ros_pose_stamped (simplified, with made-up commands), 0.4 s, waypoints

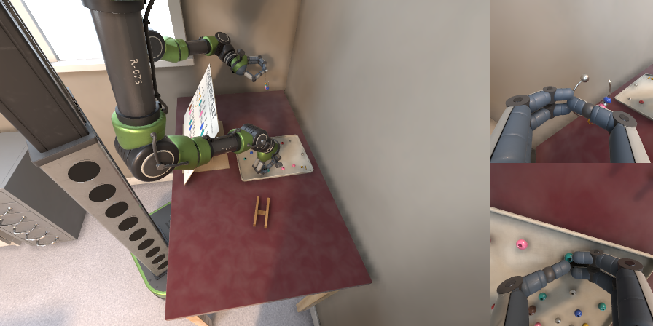R 402 -222 6, 4 -1 -100, -99 12 -4, 1, tips 0 -10 129, 12 10 131, -12 6 130. L 629 64 231, 63 -77 -14, -72 -51 -47, 0, tips 0 3 129, 12 -6 132, -12 -6 132. Base. Camera -38 -600 732, 42 49 -77, 78 -63 2
right_pose: {position: {x: 0.4017, y: -0.2221, z: 0.0057}, orientation: {x: -0.662, y: 0.749, z: -0.014, w: 0.012}}
right_gripper: {position: 0.0011}
right_thumb: {thumb_x: 0.0000, thumb_y: -0.0101, thumb_z: 0.1289}
right_index: {index_x: 0.0115, index_y: 0.0100, index_z: 0.1307}
right_middle: {middle_x: -0.0115, middle_y: 0.0062, middle_z: 0.1300}
left_pose: {position: {x: 0.6293, y: 0.0637, z: 0.2310}, orientation: {x: 0.581, y: -0.480, z: 0.645, w: 0.127}}
left_gripper: {position: 0.0000}
left_thumb: {thumb_x: 0.0000, thumb_y: 0.0028, thumb_z: 0.1293}
left_index: {index_x: 0.0115, index_y: -0.0061, index_z: 0.1320}
left_middle: {middle_x: -0.0115, middle_y: -0.0065, middle_z: 0.1320}
base: {forward: 0.0000, left: 0.0000, turn_left: 0.000}

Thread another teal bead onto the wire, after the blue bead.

right_pose: {position: {x: 0.4011, y: -0.2219, z: 0.0036}, orientation: {x: -0.662, y: 0.749, z: -0.014, w: 0.012}}
right_gripper: {position: 0.0114}
right_thumb: {thumb_x: 0.0000, thumb_y: -0.0160, thumb_z: 0.1288}
right_index: {index_x: 0.0115, index_y: 0.0160, index_z: 0.1307}
right_middle: {middle_x: -0.0115, middle_y: 0.0120, middle_z: 0.1300}
left_pose: {position: {x: 0.6286, y: 0.0640, z: 0.2303}, orientation: {x: 0.581, y: -0.478, z: 0.646, w: 0.129}}
left_thumb: {thumb_x: 0.0000, thumb_y: -0.0005, thumb_z: 0.1273}
left_index: {index_x: 0.0115, index_y: -0.0013, index_z: 0.1290}
left_middle: {middle_x: -0.0115, middle_y: -0.0016, middle_z: 0.1291}
base: {forward: 0.0000, left: 0.0000, turn_left: 0.001}
